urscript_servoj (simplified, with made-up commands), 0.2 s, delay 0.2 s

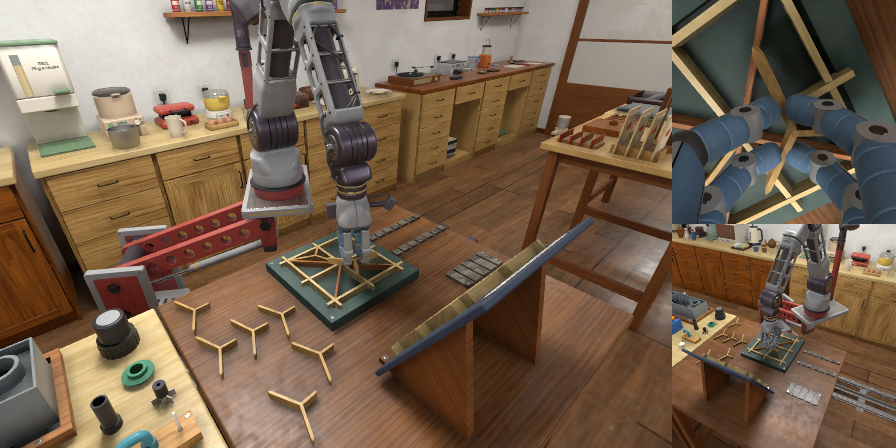R joints 69 25 121 1 32 18, 465 -441 873, 2 -3 -100, 4 -100 3, 1, tips 18 -9 146, 18 8 146, -18 8 146, -18 -9 146. Torso joints 368. Base. Camera 356 -1079 1335, 10 86 -50, 99 -13 -2
servoj([1.2104, 0.4438, 2.1031, 0.0125, 0.5565, 0.3145])
rq_move(254)
set_thumb([0.018, -0.009, 0.146])
set_index([0.018, 0.008, 0.146])
set_middle([-0.018, 0.008, 0.146])
set_ring([-0.018, -0.009, 0.146])
set_torso([0.368])
set_base([0.000, 0.000, 0.0000])

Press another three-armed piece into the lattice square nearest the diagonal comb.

servoj([1.1450, 0.4867, 2.0847, 0.0245, 0.5241, 0.6234])
set_thumb([0.018, 0.003, 0.140])
set_index([0.018, -0.010, 0.137])
set_middle([-0.018, -0.012, 0.136])
set_ring([-0.018, 0.011, 0.136])
set_base([0.000, 0.000, 0.0001])
